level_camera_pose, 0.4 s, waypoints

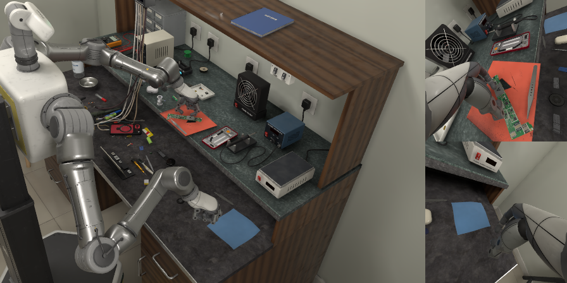R 79 1207 1025, 0 100 0, 100 0 -9, 8, tips 17 33 122, 19 68 124, 7 47 80, -11 44 71. L -18 1156 1584, -7 100 1, -99 -7 11, 16, tips 16 -28 122, 18 -74 124, 7 -47 80, -11 -44 71. Base. Camera 1341, 5 63 77, 100 -9 0
R520802506500600500600500491008t500500500i500500500m500500500r500500500 L495789646493600501401493511016t500500500i500500500m500500500r500500500 B500500500

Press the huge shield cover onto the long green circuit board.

Rt500499500 L495791646t500499500i500501500
